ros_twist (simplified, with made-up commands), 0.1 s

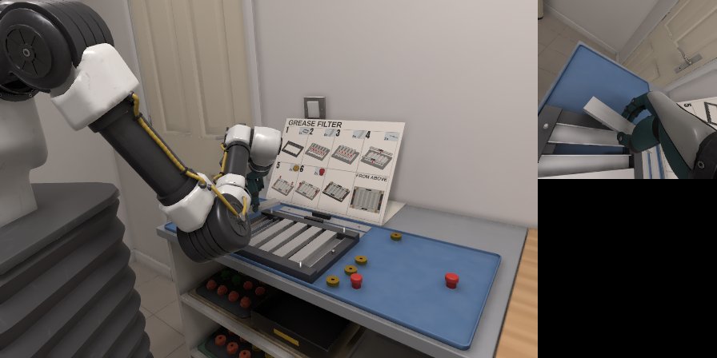R 478 -292 924, 5 -4 -100, 78 63 1, 25, tips 15 27 124, 23 67 125, 6 67 125, -10 43 56, -22 42 51. Base. Camera -397 -511 1284, 94 17 -30, 16 -98 -7

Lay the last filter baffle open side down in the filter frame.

twist: {linear: {x: -0.091, y: -0.044, z: -0.013}, angular: {x: -0.06, y: -0.02, z: 0.73}}
gripper: {position: 0.011}
thumb: {thumb_x: 0.000, thumb_y: 0.000, thumb_z: 0.000}
index: {index_x: 0.000, index_y: 0.000, index_z: 0.000}
middle: {middle_x: 0.000, middle_y: 0.000, middle_z: 0.000}
ring: {ring_x: 0.000, ring_y: 0.000, ring_z: 0.000}
little: {little_x: 0.000, little_y: 0.000, little_z: 0.000}
cmd_vel: {linear: {x: 0.000, y: 0.000}, angular: {z: 0.00}}
